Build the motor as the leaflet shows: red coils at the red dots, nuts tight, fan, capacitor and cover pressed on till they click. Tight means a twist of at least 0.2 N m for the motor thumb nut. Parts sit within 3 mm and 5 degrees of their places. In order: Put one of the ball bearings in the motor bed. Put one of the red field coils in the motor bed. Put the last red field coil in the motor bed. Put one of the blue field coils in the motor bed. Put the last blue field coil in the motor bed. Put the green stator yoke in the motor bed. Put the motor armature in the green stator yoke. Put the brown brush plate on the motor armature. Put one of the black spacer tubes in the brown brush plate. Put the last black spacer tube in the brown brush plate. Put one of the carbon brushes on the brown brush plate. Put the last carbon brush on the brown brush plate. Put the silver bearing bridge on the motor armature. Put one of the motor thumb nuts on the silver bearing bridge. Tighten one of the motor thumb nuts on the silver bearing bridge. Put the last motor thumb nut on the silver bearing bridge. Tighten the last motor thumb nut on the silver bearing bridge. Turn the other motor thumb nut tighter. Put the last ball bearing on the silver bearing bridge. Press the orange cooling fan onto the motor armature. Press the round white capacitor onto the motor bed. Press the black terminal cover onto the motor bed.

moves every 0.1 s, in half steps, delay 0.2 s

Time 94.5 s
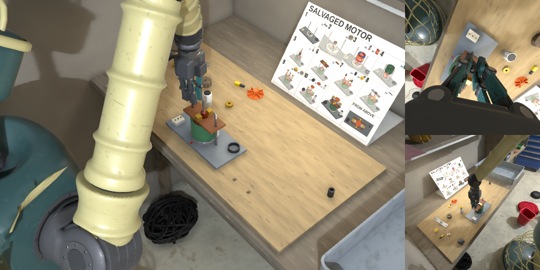C544 R481727527500600500559500581012e476588439

R499518498
R500512500
hold
hold
hold
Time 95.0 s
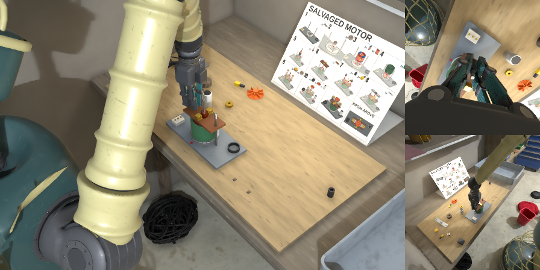C544 R481732527500600500559500581012e477590442

hold
R499504498500500500515
hold
hold
R498500501
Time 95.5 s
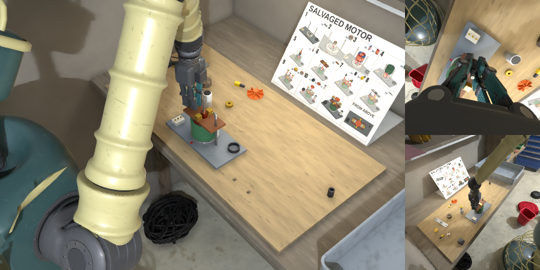C544 R481732527500600500559500581016e477590442

hold
hold
R500500500
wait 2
R500482500500500500508
R500462500
R500436500
